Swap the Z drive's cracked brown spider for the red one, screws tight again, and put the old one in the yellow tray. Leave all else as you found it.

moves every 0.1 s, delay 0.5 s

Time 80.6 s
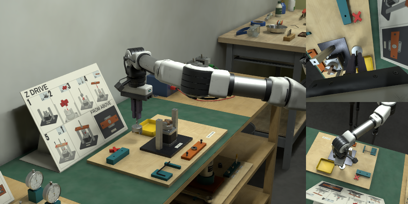C520 R485667640501600500414501550007e533604564

R501504499500499500500
R501509499
R501510499
R500508500500500500519
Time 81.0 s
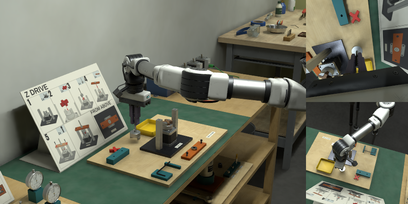C520 R485670640500600500414500550007e533605564

R500504500
hold
hold
R500497500
R500484500
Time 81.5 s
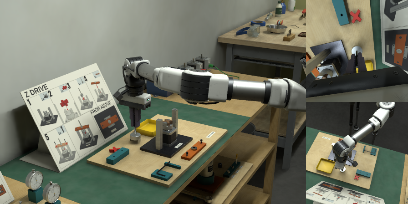C520 R485674640500600500413500550007e533607564

R500469500
R502459500e502483499
R503455499500500500520
R510460498
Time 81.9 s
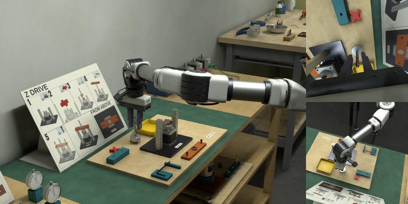C520 R485674640500600500413500550026e533607564

R517468497
R526481495
R534493494
R539507493
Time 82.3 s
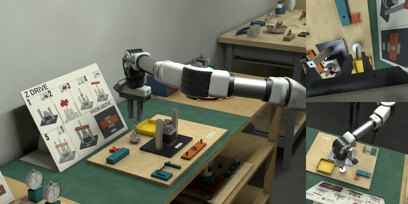C520 R485658640500600500413500550026e534600563

R541516493
R537521493
R530522494
R521520497
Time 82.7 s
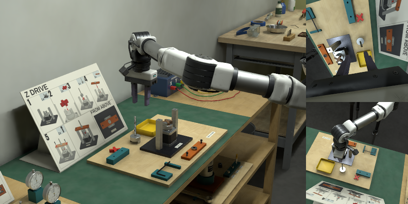C520 R494649638500600500413500550046e535593556

R513516498
R506509499
hold
hold
